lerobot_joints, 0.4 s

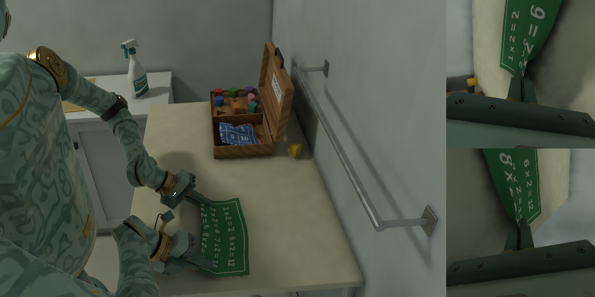R joints 61 17 -112 108 34 -108 55, 414 -38 19, 76 1 -65, 65 1 76, 3. L joints 25 44 -70 120 8 -84 15, 416 180 20, 77 0 -64, -64 -1 -77, 3. Torso joints 399. Base. Camera 447 -601 805, 3 80 -60, 100 -6 -4
{"right_j1.pos": 60.9, "right_j2.pos": 17.4, "right_j3.pos": -111.7, "right_j4.pos": 108.2, "right_j5.pos": 34.2, "right_j6.pos": -107.9, "right_j7.pos": 54.7, "right_grip.pos": 3, "left_j1.pos": 24.8, "left_j2.pos": 44.4, "left_j3.pos": -70.2, "left_j4.pos": 120.0, "left_j5.pos": 8.4, "left_j6.pos": -83.8, "left_j7.pos": 15.3, "left_grip.pos": 2, "t1.pos": 399.3, "forward.pos": 0.0, "left.pos": 0.0, "turn_left.pos": 0.0}

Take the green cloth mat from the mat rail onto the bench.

{"right_j1.pos": 60.9, "right_j2.pos": 17.6, "right_j3.pos": -111.6, "right_j4.pos": 108.5, "right_j5.pos": 34.4, "right_j6.pos": -108.2, "right_j7.pos": 54.7, "right_grip.pos": 3, "left_j1.pos": 24.7, "left_j2.pos": 44.4, "left_j3.pos": -70.0, "left_j4.pos": 120.4, "left_j5.pos": 8.7, "left_j6.pos": -84.3, "left_j7.pos": 15.3, "left_grip.pos": 16, "t1.pos": 399.3, "forward.pos": 0.0, "left.pos": -0.1, "turn_left.pos": 0.0}
